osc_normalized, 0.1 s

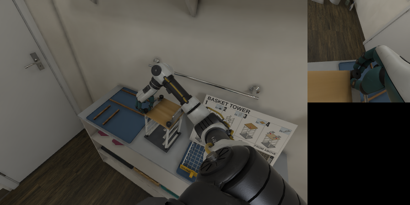R 459 -383 253, 0 0 -100, 38 93 0, 20, tips 16 29 125, 24 65 125, 6 63 125, -10 40 66, -21 39 59. Base. Head -43 43. Camera 53 -63 786, 53 -50 -68, -68 -73 0

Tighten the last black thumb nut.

[0.000, 0.000, 0.000, 0.001, -0.002, -0.094, 0.94, 0.000, 0.000, 0.000, 0.000, 0.000, 0.000, 0.000, 0.000, 0.000, 0.000, -0.001, -0.009, 0.000, 0.000, 0.000, 0.000, 0.000, 0.000, 0.000, 0.000]
